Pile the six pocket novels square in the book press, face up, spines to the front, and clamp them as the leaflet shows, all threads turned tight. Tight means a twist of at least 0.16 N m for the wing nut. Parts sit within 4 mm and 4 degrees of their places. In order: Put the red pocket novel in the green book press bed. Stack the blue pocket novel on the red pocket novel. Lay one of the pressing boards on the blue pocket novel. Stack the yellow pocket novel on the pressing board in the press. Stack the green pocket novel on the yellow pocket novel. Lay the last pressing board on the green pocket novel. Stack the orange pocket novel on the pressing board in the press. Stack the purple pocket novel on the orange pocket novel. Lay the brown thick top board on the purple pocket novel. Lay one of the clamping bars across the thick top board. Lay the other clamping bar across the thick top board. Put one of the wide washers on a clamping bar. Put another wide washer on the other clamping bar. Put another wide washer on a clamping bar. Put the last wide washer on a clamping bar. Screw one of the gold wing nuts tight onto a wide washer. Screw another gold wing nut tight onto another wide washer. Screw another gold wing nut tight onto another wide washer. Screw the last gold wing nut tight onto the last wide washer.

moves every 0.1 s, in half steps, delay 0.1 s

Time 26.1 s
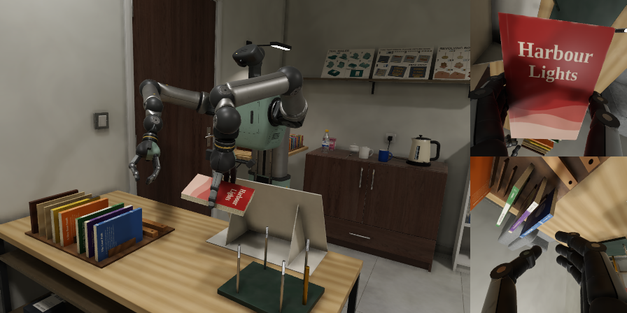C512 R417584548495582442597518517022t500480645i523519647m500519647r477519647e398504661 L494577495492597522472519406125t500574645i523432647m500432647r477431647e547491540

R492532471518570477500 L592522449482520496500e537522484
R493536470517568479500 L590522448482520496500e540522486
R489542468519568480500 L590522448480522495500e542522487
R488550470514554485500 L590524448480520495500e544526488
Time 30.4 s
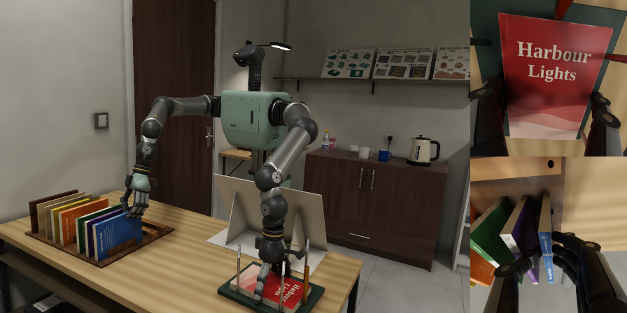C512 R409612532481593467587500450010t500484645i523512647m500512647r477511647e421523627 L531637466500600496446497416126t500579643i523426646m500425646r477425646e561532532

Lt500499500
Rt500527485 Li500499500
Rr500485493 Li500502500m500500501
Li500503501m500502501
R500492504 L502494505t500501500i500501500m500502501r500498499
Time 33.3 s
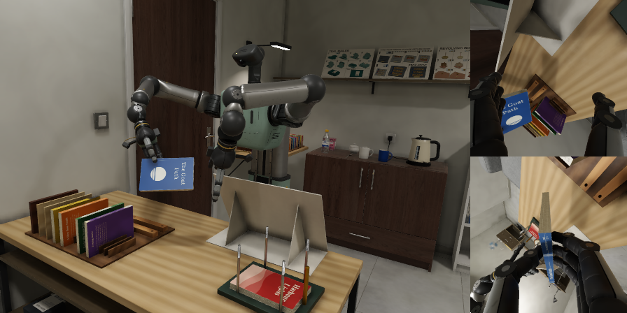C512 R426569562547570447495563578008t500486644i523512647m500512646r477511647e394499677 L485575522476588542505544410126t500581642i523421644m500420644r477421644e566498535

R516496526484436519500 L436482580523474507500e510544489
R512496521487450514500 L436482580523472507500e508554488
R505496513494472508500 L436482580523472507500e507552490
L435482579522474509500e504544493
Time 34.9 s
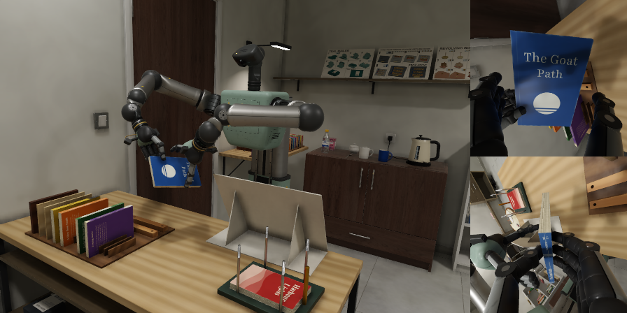C512 R430569568559573466449567555008t500486644i523512647m500512646r477511647e398493671 L451576564450567555531573439126t500581642i523421644m500421644r477421644e565521531

L482524523t500491504i500506502m500504502r500505502
L490512515t500498501i500501501m500501501r500502501
Lt500493503i500503502m500502501r500504502
Lt500502499i500498500m500498500r500499500
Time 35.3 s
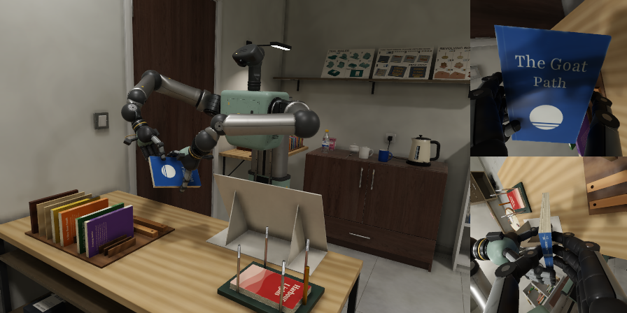C512 R430569568559573466449567555008t500486644i523512647m500512646r477511647e398493671 L447581568448564556529575441126t500577644i523424645m500424645r477424645e562526531

Lt500498501i500502501m500501501r500502501
Lt500489504i500508503m500507503r500507503
Lt500499501i500505501m500503501r500503501
Lt500499500i500505500m500505501r500504500
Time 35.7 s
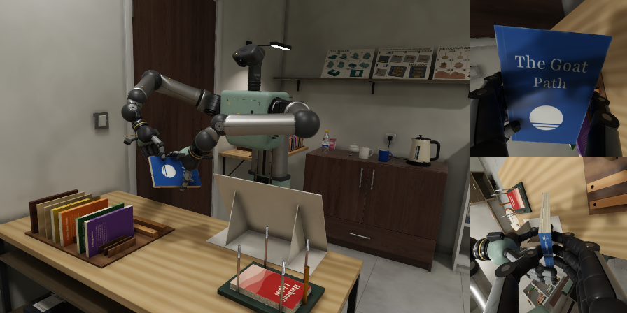C512 R430569568559573466449567555008t500486644i523512647m500512646r477511647e398493671 L447581568448564556529575441126t500573645i523426647m500426646r477426646e562526531

L501500503t500494502i500503501m500504501r500504501
Lt500479505i500508503m500509503r500509503
Lt500466507i500514505m500514505r500515505
Lt500466506i500517505m500516505r500517505
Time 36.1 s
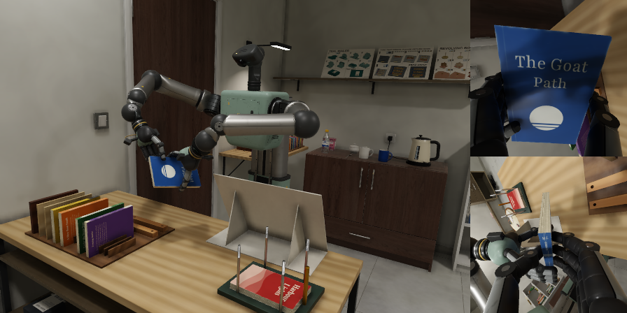C512 R430569568559573466449566555008t500486644i523512647m500512646r477511647e398493671 L447581568448564556529575441126t500571646i523428647m500428647r477428646e562526531

Lt500467505i500518505m500518505r500519505
hold
Li500518505
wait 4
L504498502
hold
L502500501
L502500501
hold
R501498503500500500500t500520491i500489496m500488495r500488495
Rt500507498i500496499m500496499r500496499
Rt500499500i500501500m500501500r500501500
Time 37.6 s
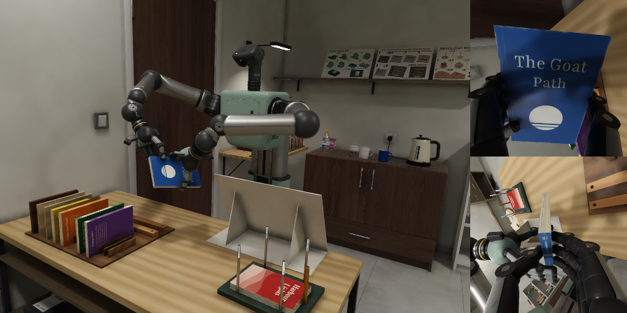C512 R430569568559573466449566555009t500485645i523512647m500512647r477512647e398493671 L447582568448564556529575441125t500571646i523428647m500428647r477428647e562526531

hold
Rt500500499r500501499
Rt500500499i500501499m500501499
Rt500498499i500503499m500503499r500503499
Rt500497500i500504500m500503500r500503500
Ri500502500
Ri500502500m500502500r500503500
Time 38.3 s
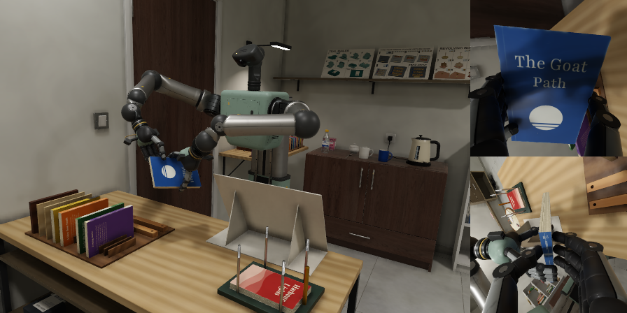C512 R430569568559573466449567555015t500482644i523515646m500515646r477515646e398493671 L447582568448564556529575441125t500571646i523428647m500428647r477428647e562526531

R501496503t500498500i500503500m500503500r500503500 L504498502
R489484508t500496500i500505500m500505500r500505500 L511504492499502502500
R474472516500504500500t500498500i500502500m500502500r500502500 L519510478496506500500
R455474520505522494500i500502500m500502500r500502500 L525496445487514498500e490462502
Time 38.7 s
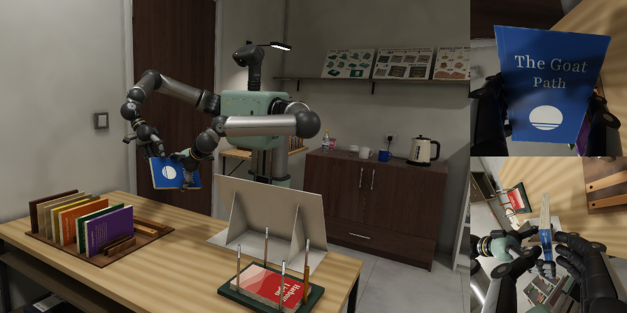C512 R428567569559573465450566555022t500479645i523519647m500519646r477519646e398493672 L449583567448564557528575440125t500571646i523428647m500428647r477428647e563526531

R437488520511542487500i500499500 L526474415479524497500e469438505
R426506520513558482500t500503500i500498500m500499500r500498500 L526462401476530495500e452428508
R423518516517566479500t500501500i500499500r500499500 L527464400474530494500e442420514
R424524514518570477500t500503500i500499500 L529464399474530494500
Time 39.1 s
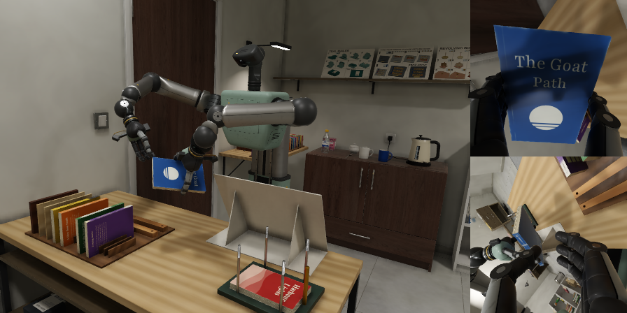C512 R414566573552571452479565573022t500480645i523519647m500520646r477520646e394496683 L454579548460574555517565426125t500571646i523428647m500428647r477428647e559516532

R428522511517570479500t500509497i500495499m500495499r500495499 L536466399474530494500
R428522511517572479500t500502500i500498500m500498500r500497500 L546472402474530494500
R428522511517572479500t500504498i500497499m500497499r500497499e494520530 L554478404474528494500
R428524511517570479500t500498502i500500501m500500501r500500501 L562486410476528495500
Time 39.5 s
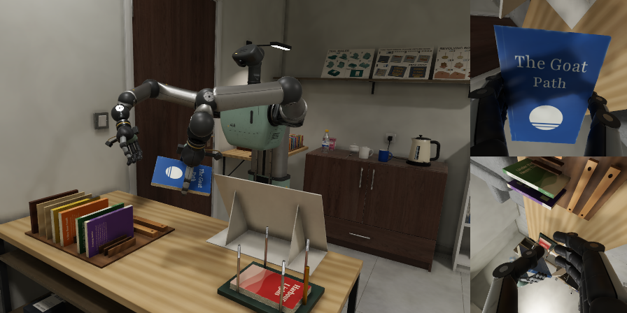C512 R397571575534570438532554578015t500484644i523516646m500517646r477516646e391504694 L462574526474584547501549413125t500571646i523428647m500428647r477428647e547500537

R429526510519570480500t500500501i500499500m500500501r500499500 L571494414476526495500
R429528510519572478500t500505498i500497499m500497499r500497499 L578504422478524496500
R429526508517572479500t500499500i500499500m500499500r500499500 L584512428478524496500
R429530510517570479500m500499500 L590518435479522497500e502506496
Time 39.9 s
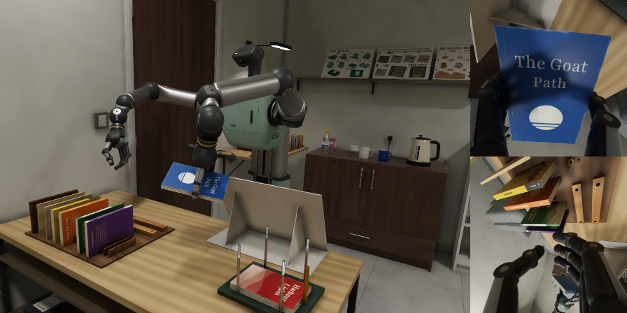C512 R380578577512575435576535555012t500485644i523515646m500515646r477515646e390507697 L477574508484592537485534407125t500571646i523428647m500428647r477428647e541492541

R427530509517570479500t500497502 L592522438482522496500e511514492
R428532507519572480500t500501500 L591524442482522496500e514516489
R426532506519572478500t500499501 L591522442480520495500e521514488
R428534507518570477500 L591524442482520496500e524518487
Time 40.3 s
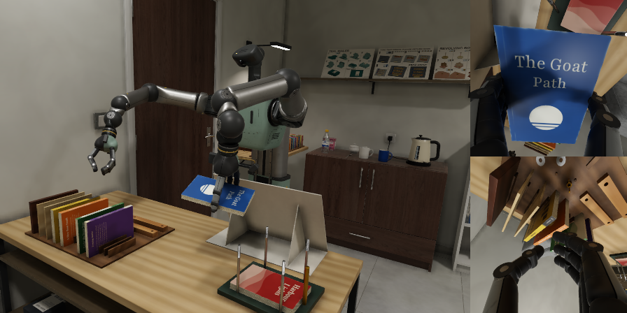C512 R363585579492583444598516510014t500484644i523515647m500515647r477515646e390509692 L496579493492596525470521407125t500571646i523428647m500428647r477428647e545493539

R426534506517570479500 L591524442482520496500e526520488
R427540504518568482500 L590522444482520496500e528522487
R431546500517562484500 L590522444482520496500e530522488
R453554491510540489500 L588524443482520496500e532522489
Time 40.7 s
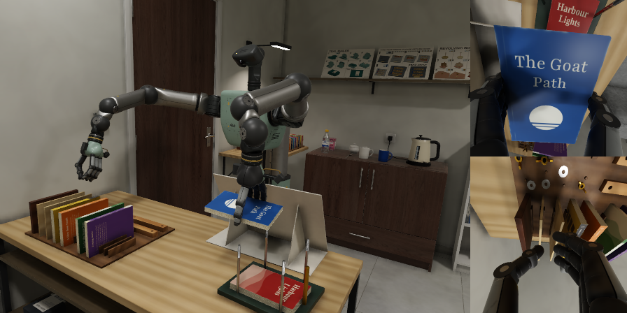C512 R346594581482591462592502461015t500483645i523515647m500515647r477515646e392511676 L515585479497599513456510411125t500571646i523428647m500428647r477428647e554496536

R477556484504516495500 L584530446484520497500e532530489
R493534492 L564550460487516498500e525550485
R500508500499500502500 L544576475490510497500e517572484
L523594489e501582485
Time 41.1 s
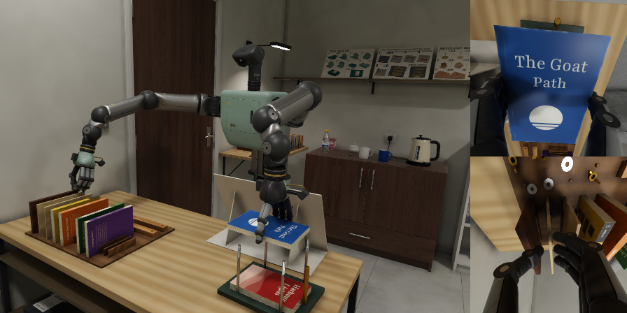C512 R341604578482593468586500450015t500483645i523515647m500515647r477515646e395518663 L531595468500600502445502417125t500571646i523428647m500428647r477428647e562503534

R501498503 L509604500498502499500t500468505i500519505m500516504r500519505e486582489
L501608503e476586490
L498604504
L500592504
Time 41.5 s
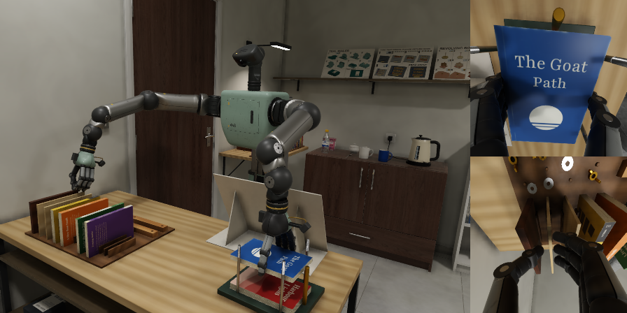C512 R341604578481593468586500450015t500483645i523515647m500515647r477515646e395518663 L533619466500600501443501418125t500571646i523428647m500428647r477428647e562520531

L500568504
L502536505
hold
L500496504
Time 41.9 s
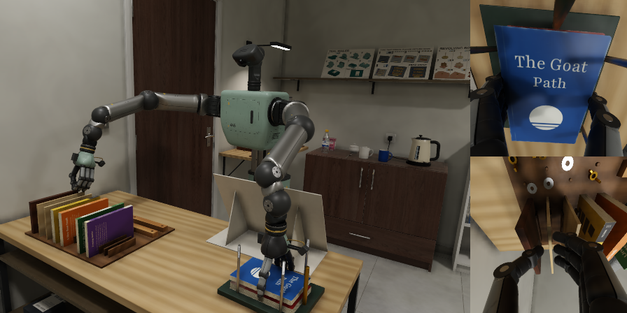C512 R341604578481593468587500450015t500483645i523515647m500515647r477515646e395518663 L533632466500600501444501417125t500571646i523428647m500428647r477428647e558531532

hold
hold
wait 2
L499494506
hold
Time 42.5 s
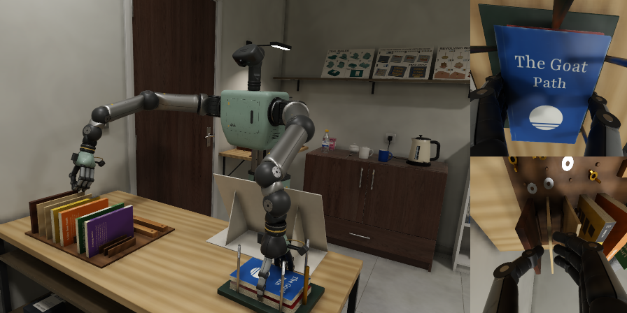C512 R341604578481593468587500450015t500483645i523515647m500515647r477515646e395518663 L533632466500600501444501417125t500571646i523428647m500428647r477428647e558531532

hold
hold
R497508496 L507500499497498501500
R493520488 L512502495
R494526484 L511502496
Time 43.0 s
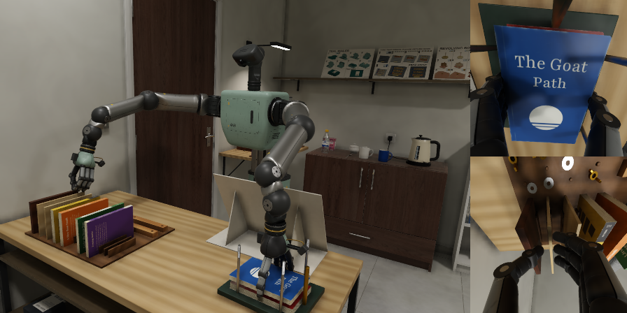C512 R340604578481593467586500450015t500483645i523515647m500515647r477515646e395518662 L533632466500600500444500417125t500571646i523428647m500428647r477428647e559531532

R495524487
R495524493 L502502501
R497520496t500502500i500498500m500498500r500499500 L502506501t500476505i500514504m500512504r500515504
R500510500t500505500i500495500m500495500r500495500 Lt500492503i500505502m500504502r500505502
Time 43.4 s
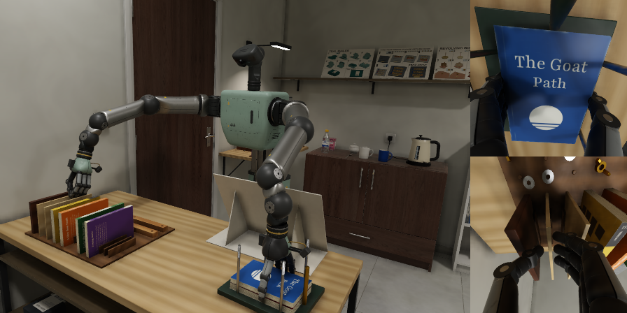C512 R338610574482593468587500450015t500483645i523515647m500515647r477515646e398523655 L533633464500600500444500417125t500571646i523428647m500428647r477428647e557532532

R502502501 Lt500501500i500499500m500500501r500500501
Rt500505500i500495500m500495500r500495500 L504500502m500500501r500499500
Rt500505500i500495500m500495500r500495500 Lt500500501m500500501
Rt500505500i500495500m500495500r500495500 Lt500500501i500500501m500501500r500501500
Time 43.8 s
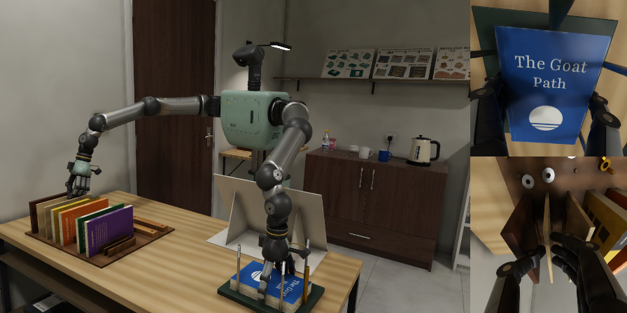C512 R338612574481593467587500450006t500487645i523511647m500511647r477511647e399525654 L533634464500600500444500417126t500573645i523426646m500425646r477425646e556533532

Rt500501500i500500499m500499500r500495500 Lt500502500i500498499m500499499r500499499
Rt500506498i500497499m500497499r500498499 Lt500503499i500497498m500498498r500497499
Rt500516491i500492496m500492496r500493496 Lm500497498r500497499
Rt500526485i500486494m500487494r500488494 Lt500502499r500498499
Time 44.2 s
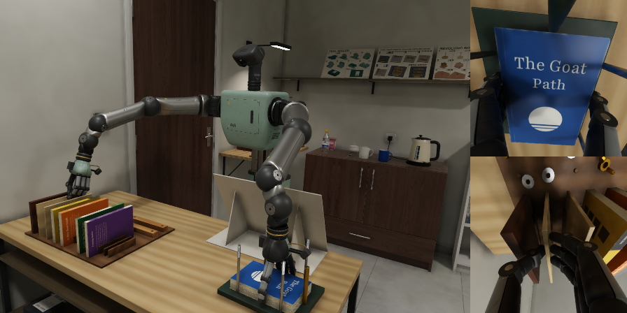C512 R338612574481593468587500450003t500488646i523510647m500509647r477508647e399525654 L534634464500600500444500417126t500575645i523424646m500424645r477424645e556533532

Rt500527483i500485493m500485493r500486493 Lt500502499m500499500r500501500
Rt500526484i500485493 Li500501500m500501500r500501500
R502494505 L501492507t500503498i500500501m500501500r500499500
R502474505 L501468507t500504498i500498499m500499499r500498499
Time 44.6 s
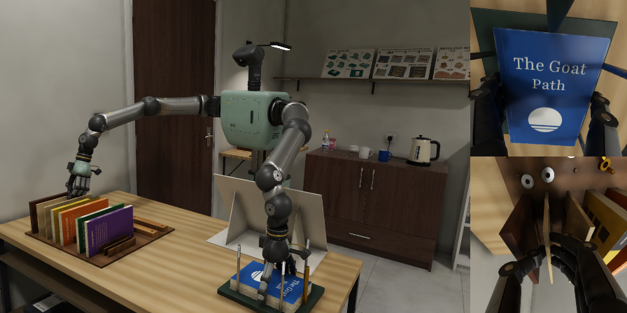C512 R338612574482593468587500450000t500490644i523509646m500508647r477508646e399525654 L534634464500600500444500417126t500577644i523423644m500422645r477423645e556533532

R502446505m500485493 L502440505r500498499
R503420508 L504414506
R507402512 L503400508t500501499
R510392516 L503394508
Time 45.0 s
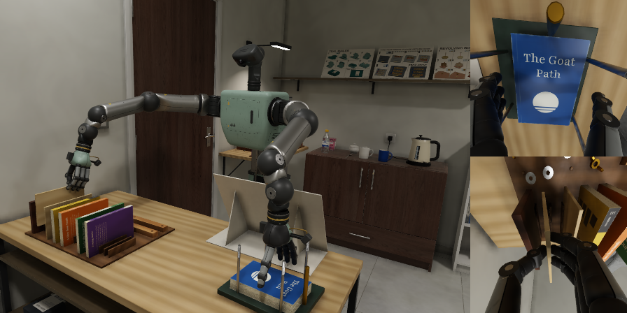C512 R338600574481593467587500450000t500491644i523508646m500508646r477508646e398519656 L534620464500600499444499417126t500581643i523421644m500421644r477421644e561525531

R514392516499496502500 L501392507
R534410512495478506500e491446547 L498394508502498501500
R558428508489458513500e483452576 L490398515504496500500
R575452506487440518500 L472420540509488500500
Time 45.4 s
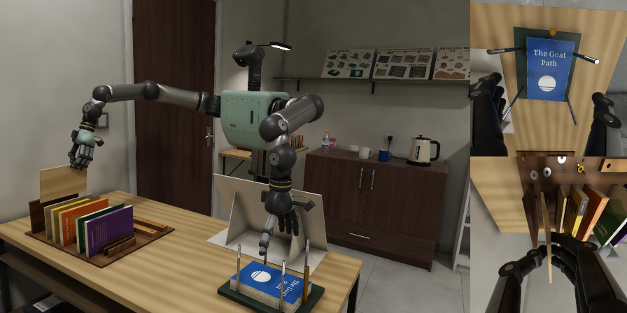C512 R344579576482591463591502460000t500491644i523508646m500508646r477508646e396506665 L533597465499600500445499416126t500581642i523420643m500421644r477421644e564512532

R584470501483430521500 L450442562513480502500e477464506
R588484498481426522500 L440464573517476502500e478464509
R589486496481426522500 L437474578519474503500e478466509
R587486496481426520500 L436480580521474503500e482472509
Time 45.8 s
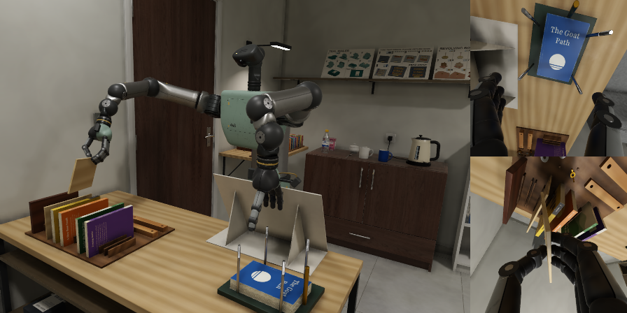C512 R362572575491583445598517509000t500491644i523508646m500508646r477508646e392502685 L522586478497599510458508410126t500581642i523420643m500421644r477421644e562503534

R589486495481426520500 L437480578521472503500e484472510
R588488494481426522500 L437478578520472505500e490480506
R587492496481426522500t500524486r500485493 L436478580520474505500e493486505
R587494496481426522500 L437478578520474505500e494490504
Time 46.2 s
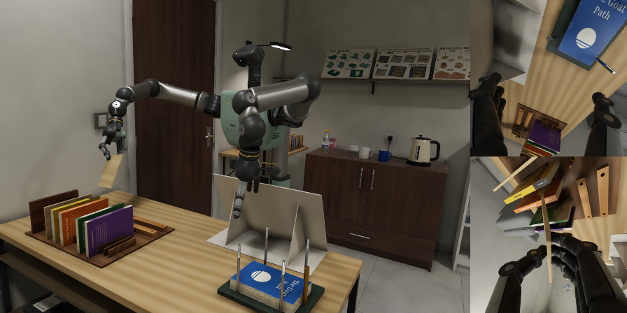C512 R381570573511575435575536555000t500491644i523508646m500508646r477508646e391503693 L508581495492597523477521405126t500581642i523420643m500421644r477421644e562497536

R588496494481426522500 L436478580521474503500e497498501
R586496493481426522500 L437478578519474503500e502498501
R586498493482428523500 L438480577518474504500e505504498
R588496492482426523500 L436478580520472505500e509514495
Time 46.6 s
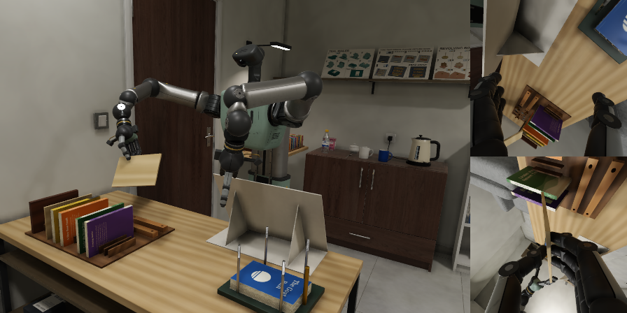C512 R400570571535571438529555579000t500491644i523508646m500508646r477508646e391502692 L494577512485593534495534406126t500581642i523420643m500421644r477421644e563495536

R588496492482426523500 L438478581520472505500
R588498492481426522500 L437480578520474505500
R584498492481430520500 L438480577520474505500
R572496493485438517500 L437480578520474505500
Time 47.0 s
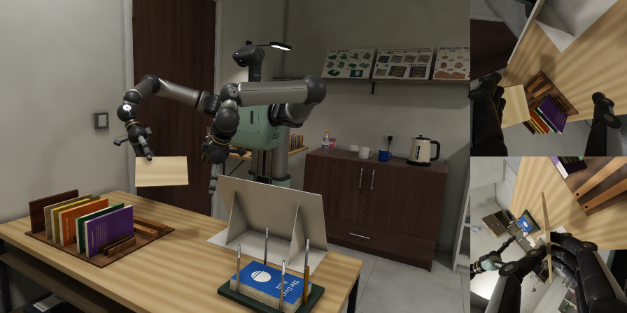C512 R420569569553571453475565571000t500491644i523508646m500508646r477508646e394498681 L480572530475587543512547413126t500581642i523420643m500421644r477421644e566498535

R561496494489450514500 L436478580520472505500
R536498500494472508500 L436478580520472505500
L436480580520474505500
L435492579518476504500
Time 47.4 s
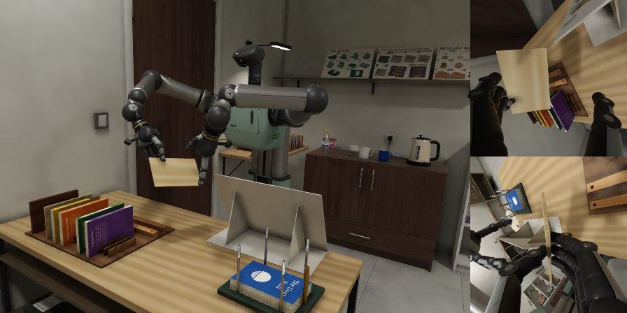C512 R431569568558574466449566556000t500491644i523508646m500508646r477508646e398493671 L466568547463579549528560425126t500581642i523420643m500421644r477421644e567506533

R498496504498500499500 L436506576513480504500
L450526560507488504500
R502498501 L466538541504494502500
L483528521
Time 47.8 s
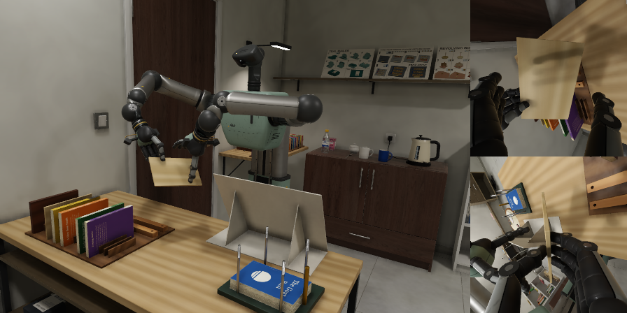C512 R430569568559573465449567555000t500491644i523508646m500508647r477508646e398493671 L454570562457575551535566434126t500581642i523420643m500421644r477421644e563513532

hold
hold
hold
hold
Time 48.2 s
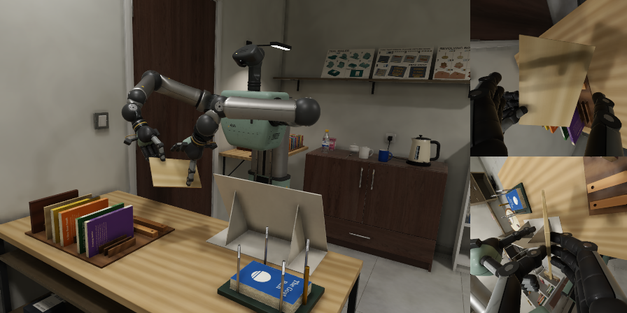C512 R430569568558573465449566555000t500491644i523508646m500508647r477508646e398494671 L453573563456574551536566434126t500581642i523420643m500421644r477421644e562516532

hold
Ri500486494m500484492r500484492 L500500500
R502498501
L502500501
hold
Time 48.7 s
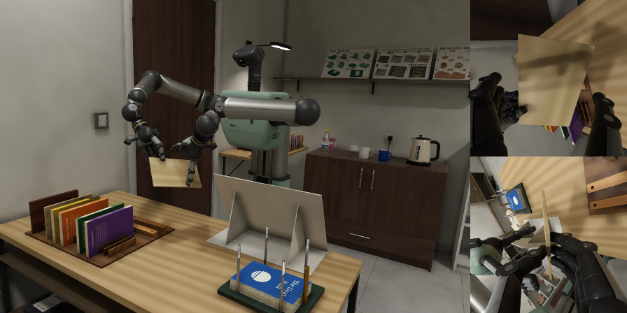C512 R430569568558573465450566555000t500491644i523509646m500508646r477508646e398494671 L453573563456574551536566434126t500581642i523420643m500421644r477421644e562516532

hold
hold
L494518508501504507500
L484536514502508514500t500498501i500502501r500502501
L480540519i500501501r500501501
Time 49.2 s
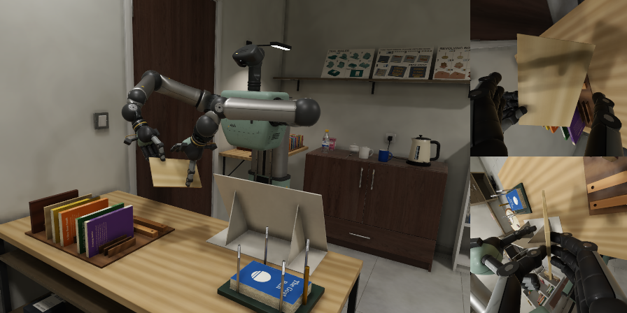C512 R430569568558573465449567555000t500491644i523509646m500508646r477508646e398494671 L452575564455573552534567434126t500581642i523420643m500421644r477421644e562517531

R502498501 L481530520502502505500t500493504i500503502m500502501r500504502
L490516515t500499501i500501501r500501501
Lt500496502i500503501r500503501
Lt500502499i500501500r500499500
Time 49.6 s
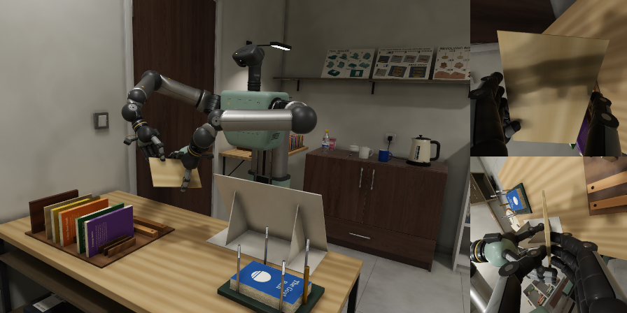C512 R430569568558573465450566555000t500491644i523509646m500508646r477508646e398494671 L448582567453570554528570434126t500577644i523422645m500422644r477423645e559523531

Lt500499500i500503501m500499500r500503501
Lt500497500i500505501m500503502r500505501
Lt500493501i500509501m500507502r500506501
Rt500523487 Lt500491501m500510502r500506501
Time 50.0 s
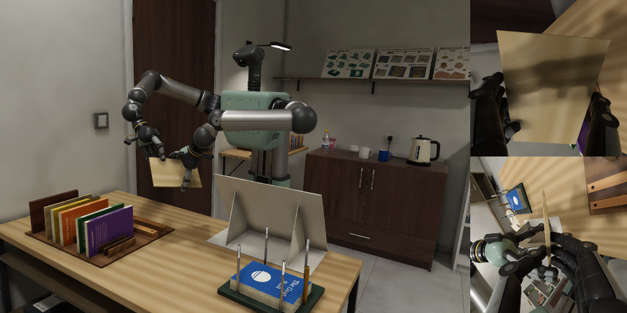C512 R430569568558573465449566555000t500491644i523509646m500508646r477508646e398494671 L448582567453570554528570434126t500576644i523425646m500422644r477425646e559523531

Lt500498501i500504501m500505502
Lt500490505i500508503m500503502r500509502
Lt500478507i500515504m500509504r500515503
Lt500466508i500519504m500515505r500519504
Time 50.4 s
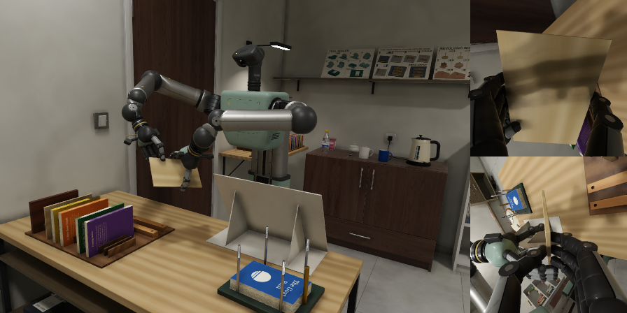C512 R430569568558573465450567555000t500491644i523509646m500508646r477508646e398494671 L448582567453570554528570434126t500574644i523430646m500428647r477430646e559523531

Lm500514504r500517504
Lt500466506i500519503m500514503r500518503
Li500520504m500514504r500519504
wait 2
Rt500512494i500493497m500491496r500492496
Rt500499500i500499500m500499500r500499500
Ri500501500m500501500r500501500
hold
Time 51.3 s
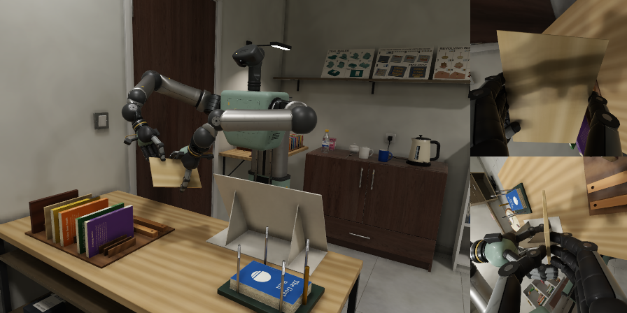C512 R430569568558573465450566555002t500489645i523509647m500509647r477509647e398494671 L448582567453570554528570434125t500572646i523431646m500430647r477431646e559523531

Rt500500499i500501500m500501500r500501500
Ri500501500m500501500r500501500
Rt500498500i500503500m500503500r500503500
Rm500503499
Rt500498500m500502500
hold
R495492506t500496500i500503500m500503500r500503500 L506502496
R483476512t500495501i500504500m500504500r500504500 L516512490498502499500e504496497
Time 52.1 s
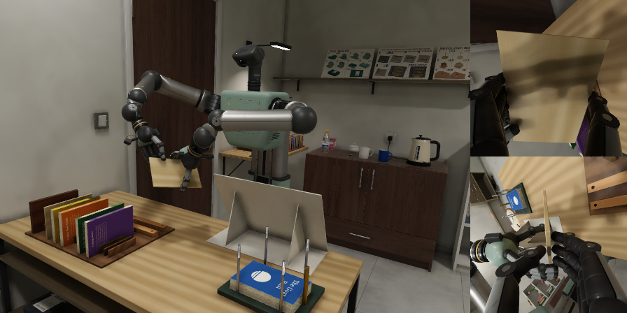C512 R430569568559573465450567555009t500486644i523513647m500513647r477513647e398494671 L448582567453570554528570434125t500572646i523431646m500430648r477431646e559523531

R468472516504512497500i500503500m500503500 L523516467492508498500e501482498
R452480517509534491500i500503500m500503500r500503500e489506537 L525510430484518497500
R442498514512552484500t500497500m500502500r500502500 L527504409479526497500t500468506i500521504m500513504r500520504
R441512507514564480500r500502500 L525500403478528496500
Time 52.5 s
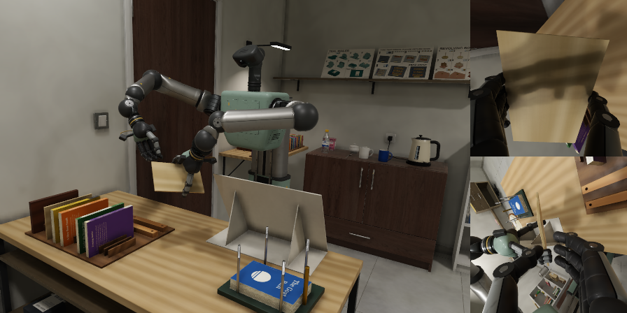C512 R424565570556573461459566563016t500482645i523516647m500516647r477516647e396493677 L453585558457574553524565428125t500572646i523431646m500430648r477431646e559519531

R445524504518568477500t500498500i500502500m500502500 L528504402477528493500
R446522501518570477500i500501500 L532502402476530495500
R446522501517572479500t500499500i500501500r500501500 L538500403476530495500
R445524502517572479500t500499500i500501500m500501500r500501500 L548500406476528495500
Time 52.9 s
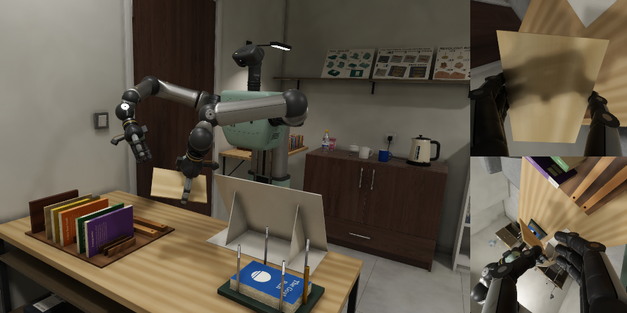C512 R410569571544570444506560579020t500480645i523518647m500518647r477518647e392501688 L458586537470583547509552415125t500572646i523431646m500429648r477431646e550509534

R448522501517570479500m500501500r500501500e496514513 L554500413478526496500
R446526501519570480500t500499500r500501500 L561502416478526496500
R450526498517570479500 L569502422480524495500
R447528499517570479500 L577502429480522495500e491492505
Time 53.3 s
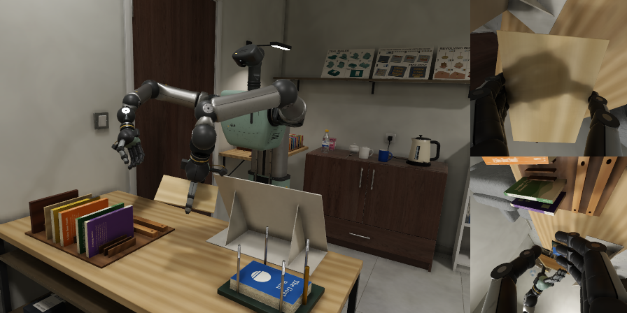C512 R397575571523572435556545570022t500480645i523519647m500519647r477519647e391505692 L469587517481591538492537407125t500572646i523431646m500429648r477431646e543501537

R447528499517570479500t500499500i500501500r500501500 L583502436482522496500e507498499
R447530499517572479500 L587502440482520496500e515498496
R448532497519572478500 L589502441482520496500e521502494
R446532496519570478500 L587502445484520497500t500469506i500522504m500513503r500521504e522500495
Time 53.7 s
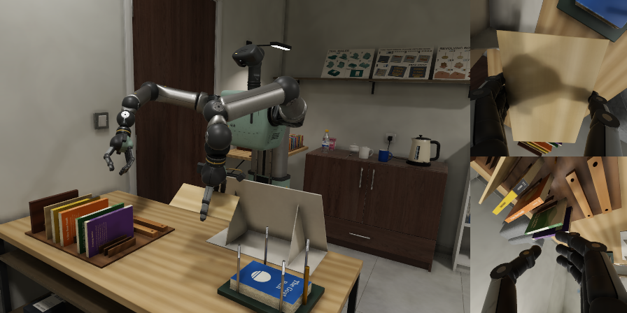C512 R385582570501578438591526534023t500479645i523520647m500519647r477520647e391507689 L486588501489596527478524406125t500572646i523431646m500429648r477431646e546499537

R446534496517570479500 L587502445484520497500
R444534497517572479500 L587502445484520497500e525504494
R444536497517570479500 L586502446485518495500e525510494
R445542493518566482500 L587504445484518497500e526512493
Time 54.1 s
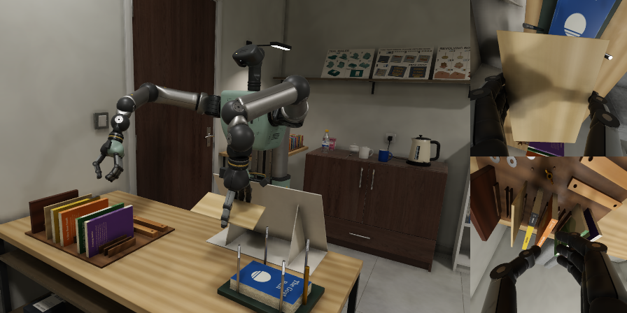C512 R372590570486587453598507484023t500478645i523520647m500519647r477520647e392509676 L505589487494598517463513408125t500573646i523431646m500430647r477431646e554499536

R455550487513552486500 L587502445484520497500e529510494
R473556482506526492500 L587502445484520497500e530518493
R486546487501508498500 L579514452486518497500e527528491
R495522497 L568538460488514497500e520540490
